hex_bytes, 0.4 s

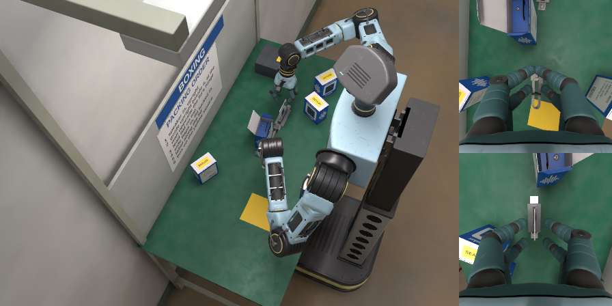R 96 1559 1080, -10 97 -20, -91 0 43, 24, tips 19 -20 131, 19 20 131, -19 20 131, -19 -20 131. L 24 1527 814, -5 92 40, 95 17 -26, 0, tips 19 5 131, 19 -8 131, -19 -13 131, -19 17 131. Base. Camera 1690, -7 88 47, 100 8 0

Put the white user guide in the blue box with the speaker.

800800800800800800C8C8008008008008008008008008008008008008188207F77F07F4827FFF800800800800800800800800800800800800800800800
